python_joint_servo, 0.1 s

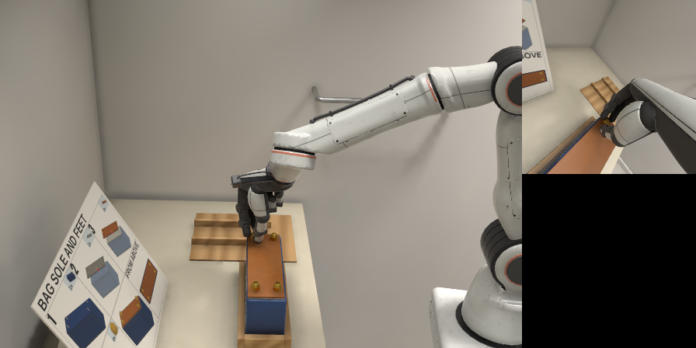R joints -3 6 114 -60 59 72, 598 -84 140, 0 -1 -100, 51 -86 1, 13, tips 20 49 176, 34 82 178, 9 85 177, -14 57 85, -30 57 77. Torso joints 435. Base. Camera 431 1059 862, 12 -89 -45, -99 -16 4
arm.servo_j([-0.046, 0.102, 1.981, -1.045, 1.029, 1.252])
arm.gripper.move(0.013)
arm.move_thumb(0.020, 0.049, 0.176)
arm.move_index(0.034, 0.082, 0.178)
arm.move_middle(0.009, 0.085, 0.177)
arm.move_ring(-0.014, 0.057, 0.085)
arm.move_little(-0.030, 0.057, 0.077)
torso.move(0.435)
base.move(0.000, 0.000, 0.000)

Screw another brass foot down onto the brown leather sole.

arm.servo_j([0.038, 0.015, 2.080, -0.879, 0.722, 0.962])
arm.gripper.move(0.006)
arm.move_thumb(0.021, 0.053, 0.176)
arm.move_index(0.033, 0.077, 0.178)
arm.move_middle(0.009, 0.082, 0.177)
arm.move_ring(-0.014, 0.057, 0.093)
arm.move_little(-0.030, 0.056, 0.085)
